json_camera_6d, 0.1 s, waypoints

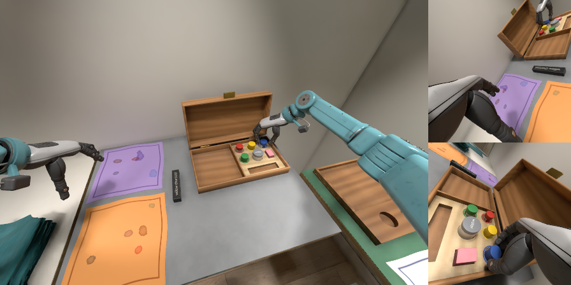R 216 -9 701, -1 73 68, -92 -27 28, 34, tips 15 22 125, 21 71 125, 4 72 126. L -343 84 426, 0 72 69, -19 68 -71, 96, tips 15 12 123, 21 -106 124, 4 -106 125. Base. Head -14 43. Camera 523, 0 -73 -69
{"right": {"position": [0.216, -0.009, 0.701], "rotation": [-0.387, 0.622, -0.680, -0.922, -0.273, 0.275], "gripper": 0.034, "thumb": [0.015, 0.022, 0.125], "index": [0.021, 0.071, 0.125], "middle": [0.004, 0.072, 0.126]}, "left": {"position": [-0.343, 0.084, 0.426], "rotation": [0.983, 0.129, -0.133, -0.186, 0.679, -0.710], "gripper": 0.096, "thumb": [0.015, 0.012, 0.123], "index": [0.021, -0.106, 0.124], "middle": [0.004, -0.106, 0.125]}, "base": [0.000, 0.000, 0.000], "head": [-0.249, 0.759]}

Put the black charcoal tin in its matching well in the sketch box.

{"right": {"position": [0.216, -0.039, 0.673], "rotation": [-0.387, 0.623, -0.680, -0.922, -0.273, 0.274], "gripper": 0.035, "thumb": [0.015, 0.022, 0.125], "index": [0.021, 0.071, 0.125], "middle": [0.004, 0.072, 0.125]}, "left": {"position": [-0.342, 0.083, 0.426], "rotation": [0.982, 0.130, -0.134, -0.187, 0.678, -0.711], "gripper": 0.096, "thumb": [0.015, 0.012, 0.123], "index": [0.021, -0.106, 0.124], "middle": [0.004, -0.106, 0.125]}, "base": [0.000, 0.000, 0.000], "head": [-0.256, 0.763]}
